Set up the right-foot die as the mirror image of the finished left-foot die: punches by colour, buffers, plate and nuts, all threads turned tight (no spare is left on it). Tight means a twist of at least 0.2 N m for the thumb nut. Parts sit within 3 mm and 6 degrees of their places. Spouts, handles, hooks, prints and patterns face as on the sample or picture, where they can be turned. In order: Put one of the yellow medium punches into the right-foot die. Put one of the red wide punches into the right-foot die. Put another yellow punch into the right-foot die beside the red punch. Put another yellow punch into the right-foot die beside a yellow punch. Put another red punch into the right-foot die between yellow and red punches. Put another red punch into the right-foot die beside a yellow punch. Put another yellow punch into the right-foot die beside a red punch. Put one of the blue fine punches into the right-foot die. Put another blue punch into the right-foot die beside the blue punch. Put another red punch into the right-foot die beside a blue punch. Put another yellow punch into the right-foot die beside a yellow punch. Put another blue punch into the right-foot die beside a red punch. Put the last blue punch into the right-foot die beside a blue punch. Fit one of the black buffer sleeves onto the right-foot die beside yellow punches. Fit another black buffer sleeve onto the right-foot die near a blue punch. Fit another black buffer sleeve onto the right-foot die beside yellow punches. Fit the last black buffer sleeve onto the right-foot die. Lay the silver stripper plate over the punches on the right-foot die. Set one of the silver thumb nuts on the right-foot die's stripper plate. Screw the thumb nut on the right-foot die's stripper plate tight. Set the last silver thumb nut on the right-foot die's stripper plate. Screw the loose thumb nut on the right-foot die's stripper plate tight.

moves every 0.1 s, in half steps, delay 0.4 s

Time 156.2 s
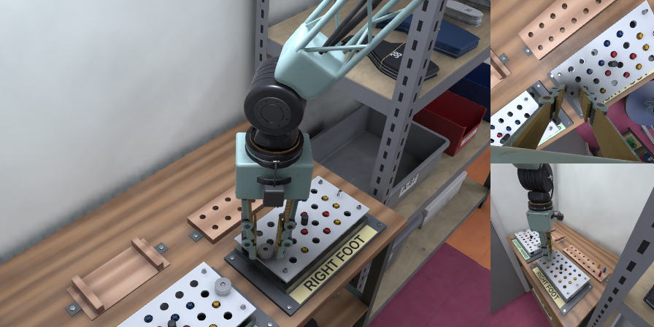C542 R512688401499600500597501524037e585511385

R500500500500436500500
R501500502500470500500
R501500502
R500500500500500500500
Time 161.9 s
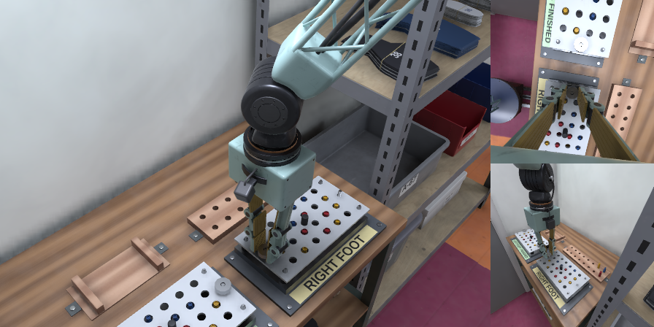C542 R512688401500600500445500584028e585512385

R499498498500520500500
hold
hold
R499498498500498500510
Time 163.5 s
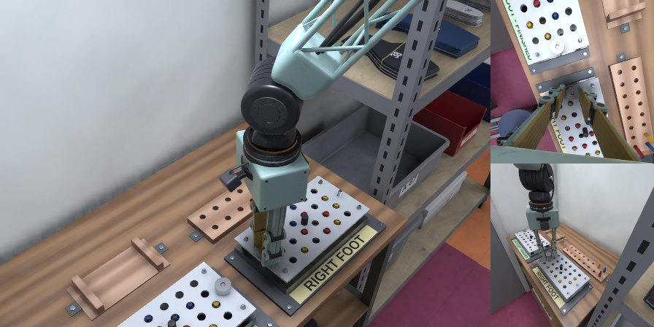C542 R512688401500600500453500588037e585512385

R500500500500418500500
R500500500500418500500
R500500500500418500500
R500500500500418500500
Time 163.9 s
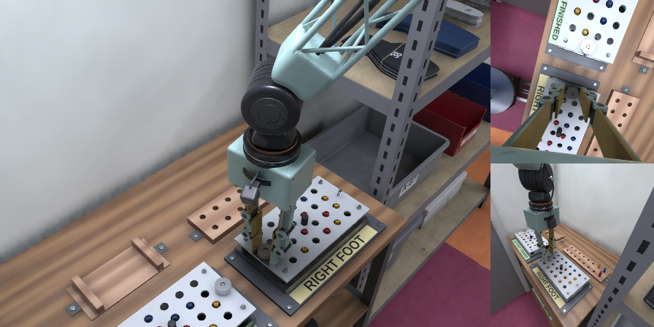C542 R512688401500600500407500537037e584512385

R500500500500416500500
R500500500500416500500
R500500500500418500500
R500500500500418500500
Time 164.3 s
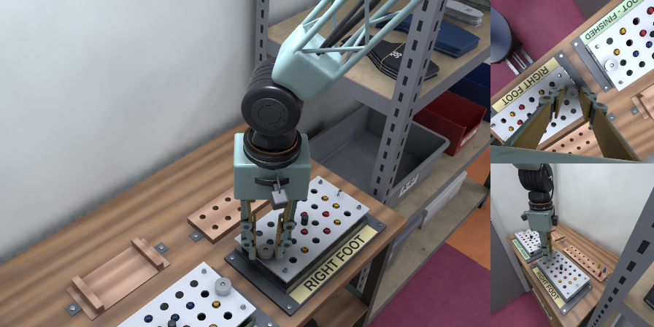C542 R512688401500600500401500484037e585512385

R500500500500418500500
R500500500500418500500
R500500500500418500500
R500500500502416499500
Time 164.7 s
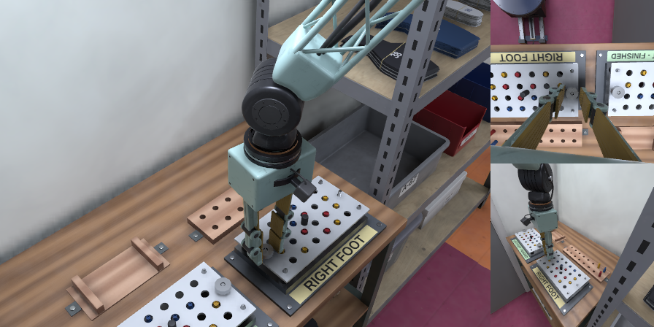C542 R512688401500600500435500424037e585512385

R500500500502418499500
R500500500500418500500
R501500502500418500500
R500500500500418500500
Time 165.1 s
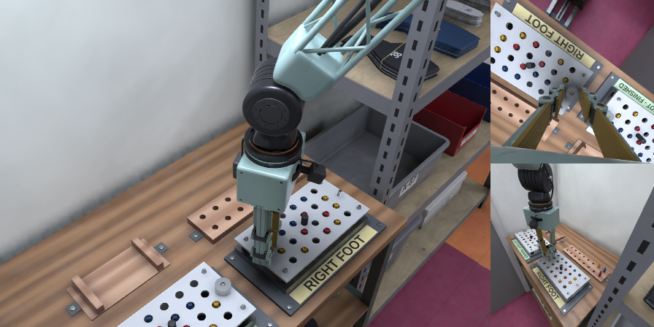C542 R512688401500600501484501401037e585512385

R499500498500418500500
R500500500500418500500
R500500500500420500500
R500500500500420500500
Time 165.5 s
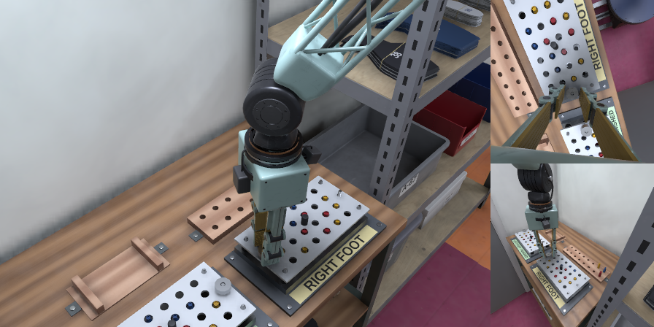C542 R512688401500600501544501410037e585512385

R500500500500420500500
R500500500500422500500
R500500500500422500500
R500500500500422500500
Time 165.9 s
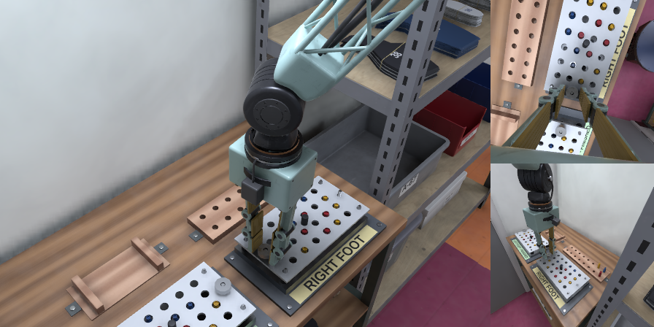C542 R512688401500600500591501458037e585512385

R500500500500420500500
R500500500500420500500
R500500500500420500500
R500500500500420500500
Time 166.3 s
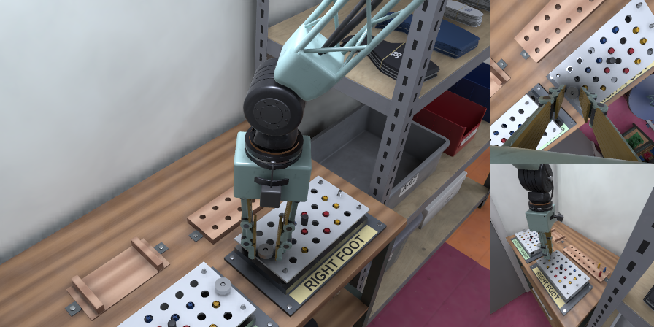C542 R512688401499600500600501508037e585512385

R500500500500424500500
R500500500500452500500
hold
R500500500500498500500
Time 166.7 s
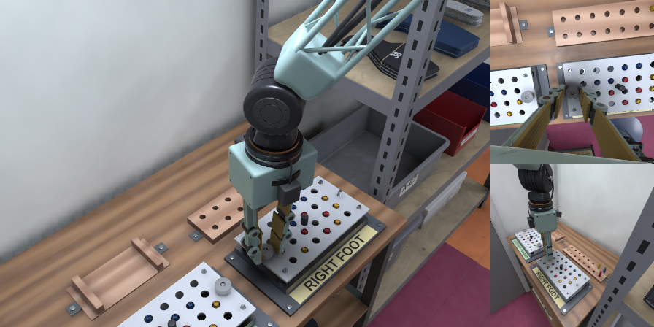C542 R512688401500600500577500564037e585512385

hold
hold
R500500500500502500486
hold
